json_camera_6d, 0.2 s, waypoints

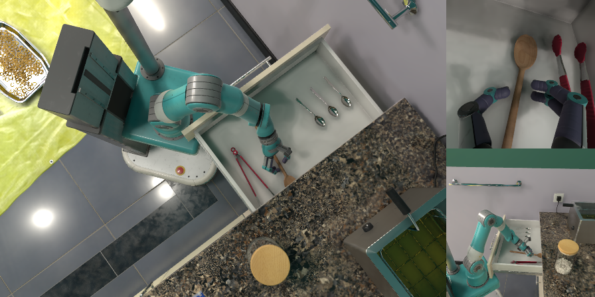R 195 62 1283, 38 72 58, -71 63 -31, 28, tips 0 -22 108, 10 21 109, -10 21 109. Camera 1302, -1 -11 -99
{"arm": {"position": [0.195, 0.062, 1.283], "rotation": [0.588, 0.294, -0.754, -0.715, 0.625, -0.314], "gripper": 0.028, "thumb": [0.000, -0.022, 0.108], "index": [0.010, 0.021, 0.109], "middle": [-0.010, 0.021, 0.109]}}

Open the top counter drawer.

{"arm": {"position": [0.195, 0.062, 1.288], "rotation": [0.588, 0.294, -0.754, -0.714, 0.626, -0.314], "gripper": 0.028, "thumb": [0.000, -0.022, 0.108], "index": [0.010, 0.021, 0.109], "middle": [-0.010, 0.021, 0.109]}}
